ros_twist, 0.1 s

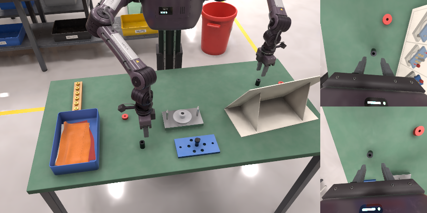R 582 -140 964, 0 1 -100, -99 -11 0, 46. L 194 483 957, 0 0 -100, 98 20 0, 42. Base. Camera 1329 -88 1872, -70 1 -72, 3 100 -1

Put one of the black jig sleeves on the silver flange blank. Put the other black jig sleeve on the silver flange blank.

right_twist: {linear: {x: 0.041, y: -0.050, z: -0.103}, angular: {x: 0.00, y: 0.00, z: 0.00}}
right_gripper: {position: 0.046}
left_twist: {linear: {x: 0.000, y: 0.000, z: 0.000}, angular: {x: 0.00, y: 0.00, z: 0.00}}
left_gripper: {position: 0.042}
cmd_vel: {linear: {x: 0.000, y: 0.000}, angular: {z: 0.00}}
